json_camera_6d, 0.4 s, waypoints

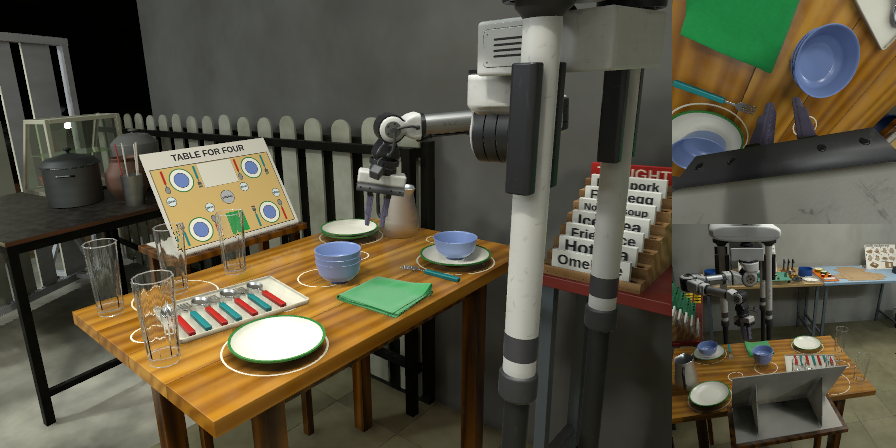R 94 -7 1263, -13 95 28, -99 -14 1, 24. Base. Camera 1216, -5 -96 -27
{"arm": {"position": [0.094, -0.007, 1.263], "rotation": [-0.049, 0.275, -0.960, -0.990, -0.138, 0.012], "gripper": 0.024}, "base": [0.000, 0.000, 0.000]}

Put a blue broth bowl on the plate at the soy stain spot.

{"arm": {"position": [0.067, 0.013, 1.250], "rotation": [-0.015, 0.265, -0.964, -0.978, -0.205, -0.041], "gripper": 0.024}, "base": [0.000, 0.000, 0.000]}
